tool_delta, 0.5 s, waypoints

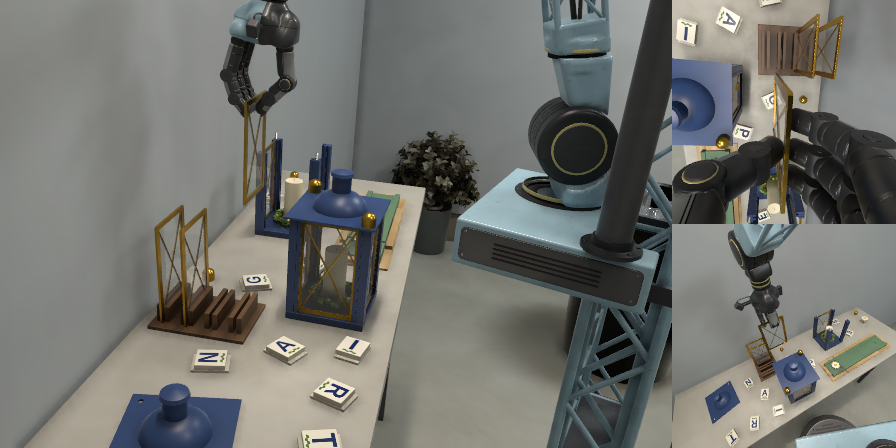R -124 258 1176, -11 99 2, -97 -11 20, 0, tips 0 -12 175, 30 10 178, 0 10 178, -30 9 178. Camera 651, 3 38 92, 100 -7 0

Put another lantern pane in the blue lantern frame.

R309455463501501500500t500524487i500488495m500487494r500486494
